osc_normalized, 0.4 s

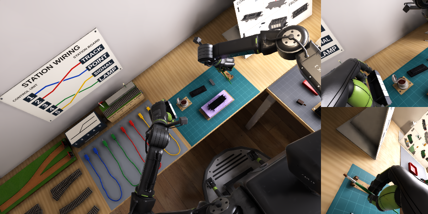R 532 -150 827, -9 9 -99, -7 -99 -9, 2, tips 15 39 124, 23 56 125, 6 55 125, -10 41 58, -22 41 53. L 475 173 895, 11 -34 -93, -98 14 -17, 58, tips 16 3 125, 14 -94 126, 7 -45 63, -10 -43 56, -22 -42 51. Base. Camera 151 237 1825, 36 -4 -93, -51 -84 -16

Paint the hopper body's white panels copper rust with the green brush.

[-0.050, 0.223, 0.054, 0.317, 0.195, -0.281, 1.00, 0.000, 0.000, 0.000, 0.000, 0.000, 0.000, 0.000, 0.000, 0.000, -0.006, 0.005, -0.008, -0.003, 0.008, -0.015, 0.000, 0.000, 0.000, 0.000, 0.000, 0.000, 0.11, 0.000, 0.000, 0.000, 0.005, 0.006, 0.003, 0.000, 0.000, 0.000, 0.000, 0.000, 0.000, 0.000, 0.000, 0.000, 0.000, 0.000, 0.000]
